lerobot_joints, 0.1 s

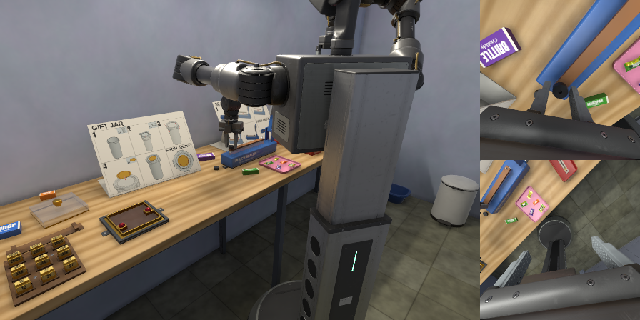R joints 142 26 -90 122 -83 52 -171, 353 -156 477, 0 0 -100, 0 -100 0, 110. L joints 95 31 -112 103 -70 0 127, 512 238 106, 0 0 -100, -55 -83 0, 34. Torso joints 784. Base. Camera -726 507 563, 89 -23 -39, -24 -97 1
{"right_j1.pos": 142.2, "right_j2.pos": 26.4, "right_j3.pos": -90.2, "right_j4.pos": 122.0, "right_j5.pos": -82.6, "right_j6.pos": 51.6, "right_j7.pos": -170.8, "right_grip.pos": 100, "left_j1.pos": 95.4, "left_j2.pos": 31.4, "left_j3.pos": -111.8, "left_j4.pos": 102.6, "left_j5.pos": -70.5, "left_j6.pos": 0.2, "left_j7.pos": 126.9, "left_grip.pos": 31, "t1.pos": 783.7, "forward.pos": 0.0, "left.pos": 0.0, "turn_left.pos": 0.0}

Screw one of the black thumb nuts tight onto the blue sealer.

{"right_j1.pos": 142.1, "right_j2.pos": 26.4, "right_j3.pos": -90.1, "right_j4.pos": 122.1, "right_j5.pos": -82.5, "right_j6.pos": 51.6, "right_j7.pos": -170.7, "right_grip.pos": 100, "left_j1.pos": 95.7, "left_j2.pos": 31.3, "left_j3.pos": -112.6, "left_j4.pos": 102.9, "left_j5.pos": -69.8, "left_j6.pos": 0.3, "left_j7.pos": 112.6, "left_grip.pos": 0, "t1.pos": 783.3, "forward.pos": 0.0, "left.pos": 0.0, "turn_left.pos": 0.0}
